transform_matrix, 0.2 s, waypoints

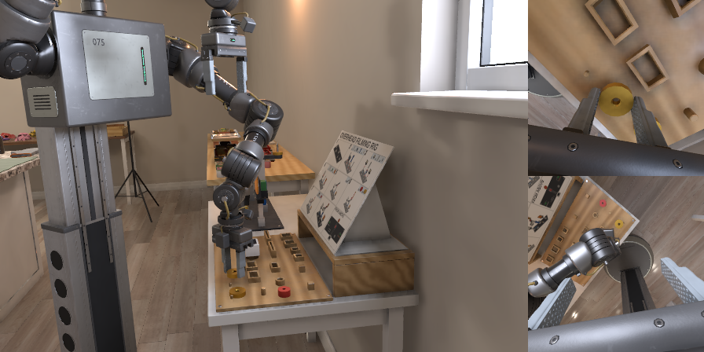R 456 28 508, 0 0 -100, 0 -100 0, 110. L 414 68 32, 0 0 -100, 98 -18 0, 42. Base. Camera 1091 -810 512, -53 82 -20, 84 54 -4
right matrix: 1.000 0.000 -0.001 0.456 0.000 -1.000 0.000 0.028 -0.001 0.000 -1.000 0.508; gripper: 0.110
left matrix: 0.185 0.983 -0.002 0.414 0.983 -0.185 0.000 0.068 -0.001 -0.002 -1.000 0.032; gripper: 0.042
base: 0.000 0.000 0.000

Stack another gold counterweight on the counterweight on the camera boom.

right matrix: 1.000 0.001 0.000 0.456 0.001 -1.000 0.000 0.028 0.000 0.000 -1.000 0.508
left matrix: 0.187 0.982 0.002 0.410 0.982 -0.187 -0.002 0.078 -0.001 0.002 -1.000 0.040; gripper: 0.032
